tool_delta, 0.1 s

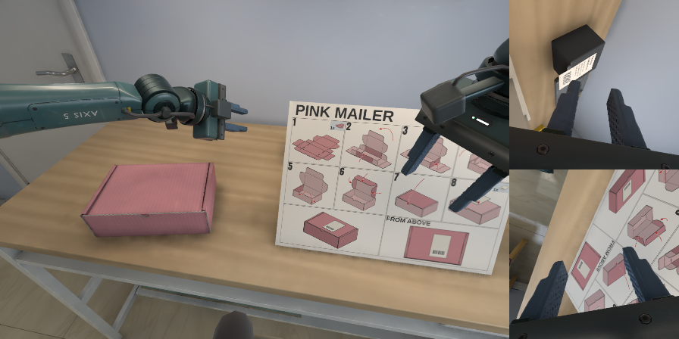R 240 217 230, -1 99 11, -48 -10 87, 60. L -31 269 500, 63 51 59, 3 -77 64, 30. Base. Head -4 40. Camera 457, 0 64 77, 100 0 0

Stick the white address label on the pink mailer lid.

R500500500500500500500 L475500550500496501500 B500500500
